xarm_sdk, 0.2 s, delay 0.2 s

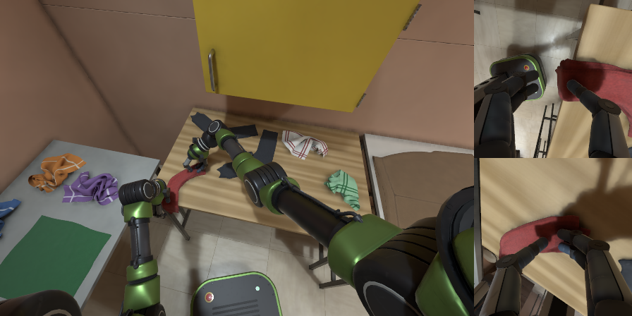R 630 107 803, -9 30 -95, 25 -92 -31, 14, tips 0 -16 146, 12 15 147, -12 15 147. L 464 232 804, -9 3 -100, 95 -30 -9, 44, tips 0 31 146, 12 -30 147, -12 -30 147. Base. Head -9 54. Camera 105 -10 1595, 57 -9 -81, -15 -99 0
right.set_servo_cartesian([629.5, 106.5, 803.2, -161.7, 0.2, 15.2])
right.set_gripper_position(95)
right.move_thumb(0.0, -16.1, 145.5)
right.move_index(11.5, 15.1, 146.6)
right.move_middle(-11.5, 15.1, 146.6)
left.set_servo_cartesian([464.2, 231.8, 804.3, -174.7, -0.1, 72.5])
left.set_gripper_position(297)
left.move_thumb(0.0, 31.0, 145.7)
left.move_index(11.5, -30.0, 147.0)
left.move_middle(-11.5, -30.3, 147.0)
base.move(0.0, 0.0, 0.0)
head.move(-8.7, 54.5)

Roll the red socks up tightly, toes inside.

right.set_servo_cartesian([623.5, 105.8, 822.0, -161.7, 0.2, 15.2])
right.set_gripper_position(125)
right.move_thumb(0.0, -16.0, 146.0)
right.move_index(11.5, 19.4, 148.4)
right.move_middle(-11.5, 18.3, 148.0)
left.set_servo_cartesian([464.5, 231.8, 803.1, -174.8, -0.1, 72.5])
left.set_gripper_position(298)
left.move_thumb(0.0, 31.3, 145.7)
left.move_index(11.5, -29.9, 147.1)
left.move_middle(-11.5, -30.2, 147.0)
base.move(-0.1, -0.1, 0.0)
head.move(-8.7, 54.4)
